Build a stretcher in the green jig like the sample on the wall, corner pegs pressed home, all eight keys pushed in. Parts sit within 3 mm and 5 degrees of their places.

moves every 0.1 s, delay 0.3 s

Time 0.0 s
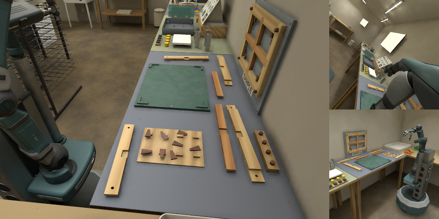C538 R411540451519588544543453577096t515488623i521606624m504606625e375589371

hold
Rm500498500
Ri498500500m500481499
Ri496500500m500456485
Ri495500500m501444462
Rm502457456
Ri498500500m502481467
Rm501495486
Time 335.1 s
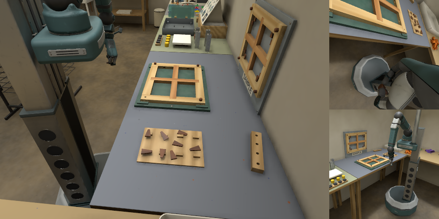C538 R427620513463590523543538418005t517530607i519555608m507545565e430476495

R549497487507502501500
R549497487507502500500
R548498488507501499500
R548498488507500499500
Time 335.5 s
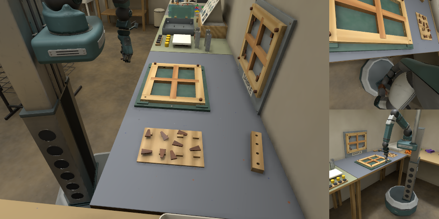C538 R449616509460585534539549423005t517530607i519555608m507545565e448471487

R549498487507499498500
R549498486507498497500
R547498483506496496500
R546499480506495495500
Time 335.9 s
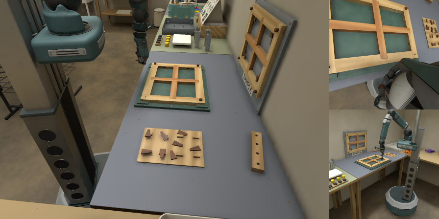C538 R468615503461582542539556427005t517530607i519555608m507545565e459471480

R545500476506493494500
R544501472505491493500
R541502468504489491500
R537502465503487490500
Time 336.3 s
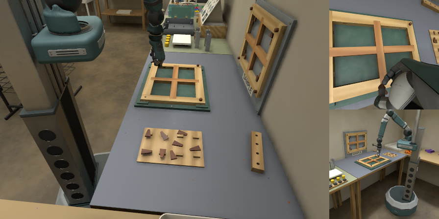C538 R491614494463580548547560436005t517530607i519555608m507545565e473471466

R533503461502486489500
R530504459500486489500
R528505458499485488500
R527505458497485488500
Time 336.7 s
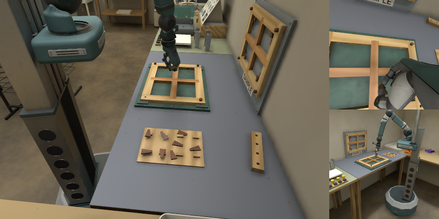C538 R506614482465581546563557447005t517530607i519555608m507545565e479472458

R526504458496486489500
R525504460495486489500
R524504461494486489500
R523504462492486489500
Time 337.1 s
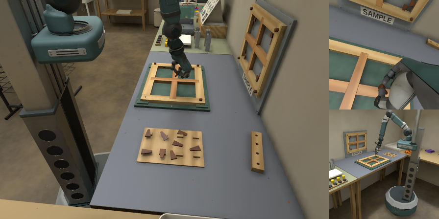C538 R519617462470588536583543464005t517530607i519555608m507545565e486474443

R523504462491486490500
R522503463491486490500
R522503464490486490500
R521504466489487491500
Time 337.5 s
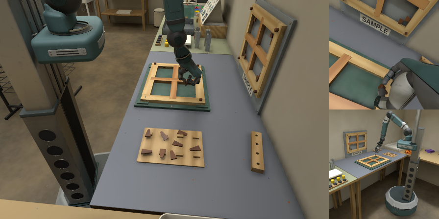C538 R529619446479595521594526479005t517530607i519555608m507545565e490477433

R520504466489487492500
R520503467488488492500
R520503467488488492500
R520503467487488492500
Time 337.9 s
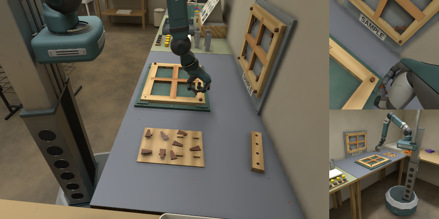C538 R538621430489599503599511496005t517530607i519555608m507545565e493480425

R519503468486488493500
R519503469486488494500
R518503469486489494500
R518504470485489494500
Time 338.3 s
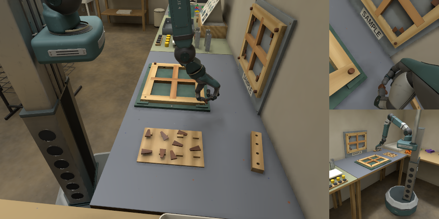C538 R547622415501599483599502512005t517530607i519555608m507545565e495485419

R516508473485489494500
R514512477486490495500
R509519484487491496500
R505524491489492497500
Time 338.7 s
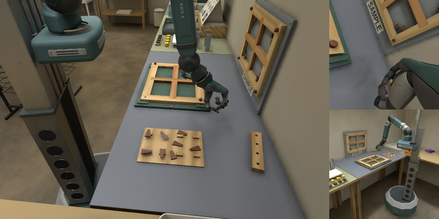C538 R555623402512592464596499529005t517530607i519555608m507545565e497490413

R502524496492493497500
R500520499494495498500
R499512501
R500504501499499499500
